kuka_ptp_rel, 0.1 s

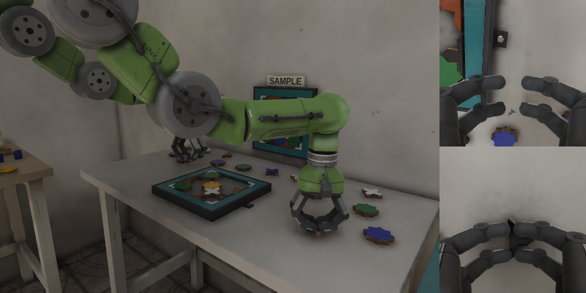R joints 19 5 24 59 146 107 3, 494 -340 19, 0 0 -100, -56 83 0, 3, tips 18 -10 130, 18 9 130, -18 9 130, -18 -10 131. L joints -3 13 27 51 36 -111 -44, 560 173 56, 0 0 -100, -14 99 0, 17, tips 18 17 130, 18 -16 130, -18 -16 131, -18 16 131. Torso joints 844. Base. Camera -76 -592 362, 70 67 -25, 69 -72 -1

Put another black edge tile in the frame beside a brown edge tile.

R: PTP_REL {A1 -1.59, A2 -3.30, A3 2.62, A4 2.93, A5 -1.69, A6 3.22, A7 -2.94}
R: GRIP(0.0)
R: SET_thumb({thumb_x 0.0, thumb_y 1.3, thumb_z -0.7})
R: SET_index({index_x 0.0, index_y -1.0, index_z -0.6})
R: SET_middle({middle_x 0.0, middle_y -1.0, middle_z -0.5})
R: SET_ring({ring_x 0.0, ring_y 1.1, ring_z -1.0})
L: PTP_REL {A1 1.38, A2 1.36, A3 -1.52, A4 -1.25, A5 -1.20, A6 2.28, A7 -0.83}
